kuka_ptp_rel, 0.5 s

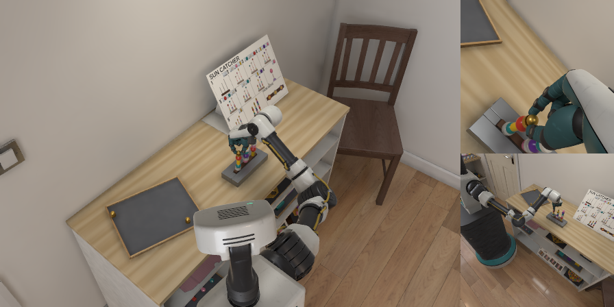R joints 34 61 91 71 -83 -16, 517 -511 936, 0 0 -100, 95 32 0, 3, tips 12 34 125, 19 59 126, 6 44 70, -10 40 62, -21 40 57. Torso joints 257. Base. Camera -227 303 2063, 48 -50 -72, -72 -70 0

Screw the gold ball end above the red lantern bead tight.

PTP_REL {A1 -0.02, A2 0.02, A3 0.05, A4 0.01, A5 0.01, A6 0.04}
GRIP(10.3)
SET_thumb({thumb_x -3.5, thumb_y -15.2, thumb_z 2.1})
SET_index({index_x -1.9, index_y 14.6, index_z 2.2})
